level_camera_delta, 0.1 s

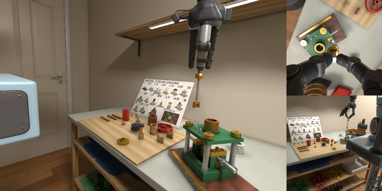R 182 -45 456, 2 100 7, 34 -7 94, 5, tips 0 -15 175, 30 94 176, 0 13 177, -30 95 176. Camera 1096, 1 15 99, 100 -5 0

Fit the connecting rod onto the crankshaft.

R522490459500512500495t500529484i500501500m500457472r500500500
